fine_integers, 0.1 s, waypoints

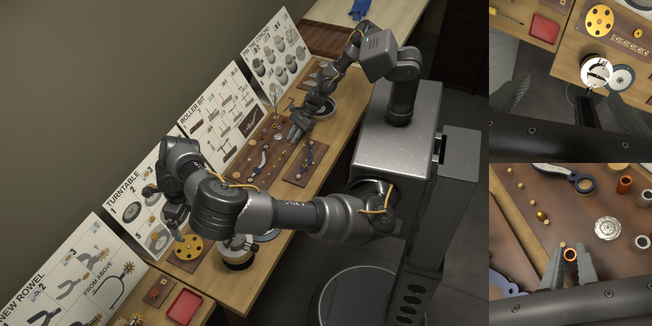R 470 -386 878, 37 53 -76, 82 -57 1, 18. L 549 315 1230, 0 0 -100, 0 -100 0, 110. Base. Camera 34 868 2261, 32 -58 -75, -93 -36 -12
46955,-38554,87833,-23826,-12474,-8737,1758,54898,31508,122994,31413,5,-18,11000,0,0,0

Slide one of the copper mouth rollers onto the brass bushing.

46956,-38553,88833,-23811,-12425,-8657,0,54854,31545,123013,31413,6,-15,11000,0,0,1
